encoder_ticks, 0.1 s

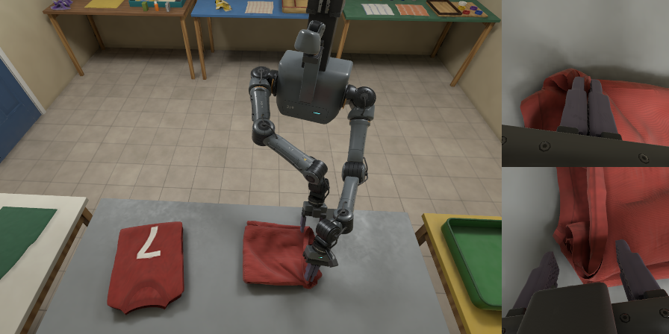R joints 82 -15 -95 58 -64 -36 137, 584 183 829, 57 11 -81, 30 -95 9, 68. L joints 50 9 -12 54 -34 -60 -115, 787 220 833, 60 -7 -80, 29 -91 30, 6. Torso joints 313. Base. Camera 1214 143 1937, -60 -23 -76, -35 94 0
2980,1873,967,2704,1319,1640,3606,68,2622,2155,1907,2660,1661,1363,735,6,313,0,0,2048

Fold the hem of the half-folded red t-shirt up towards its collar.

2971,1864,964,2682,1328,1643,3599,68,2622,2155,1907,2660,1661,1362,735,4,313,0,0,2048
